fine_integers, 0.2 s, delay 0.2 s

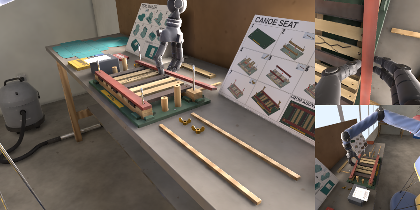R 817 -4 874, -26 0 -97, 95 19 -25, 30, tips 0 -27 177, 15 25 178, -15 25 178. Base. Camera 256 -957 1244, 42 80 -43, 86 -50 -8
81716,-388,87356,-18653,-22601,2368,2998,0,-2749,17701,1517,2494,17844,-1517,2505,17797,0,0,0

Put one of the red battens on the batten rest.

81702,-387,87338,-18649,-22604,2371,1126,0,-218,16654,1517,568,17193,-1517,827,17194,-5,-5,0
